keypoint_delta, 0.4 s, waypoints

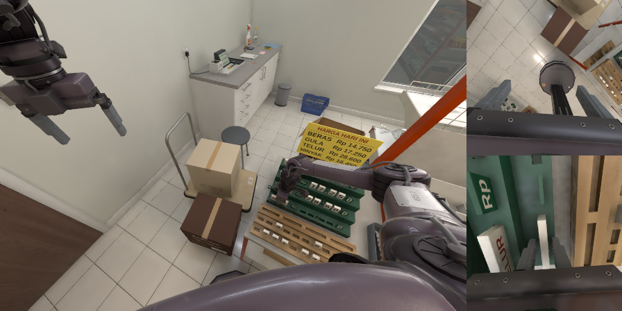R 247 771 380, 0 100 0, -45 0 -89, 26. L -321 231 274, 0 100 0, 97 0 24, 110. Base. Head -14 48. Camera 827, 0 74 67, 100 0 0

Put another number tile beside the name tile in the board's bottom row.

R499452488499499501499499501 L500500500500500500500500500 B500500500
